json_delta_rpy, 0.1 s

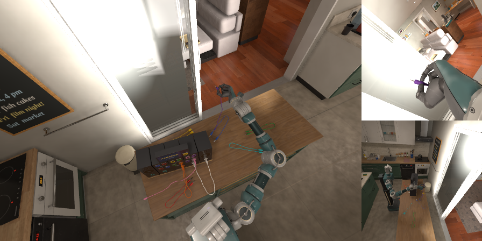R 723 -395 1379, 76 64 -8, 64 -77 -3, 1, tips 18 34 106, 20 55 109, 6 45 63, -11 43 56, -22 42 51. Base. Camera 91 9 2213, 53 -10 -84, -39 -91 -14

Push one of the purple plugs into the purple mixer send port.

{"arm": {"position": {"x": -1.1, "y": 0.8, "z": 18.2}, "rotation": {"roll": 0.9, "pitch": -1.9, "yaw": 1.0}, "grip": 0.00}}
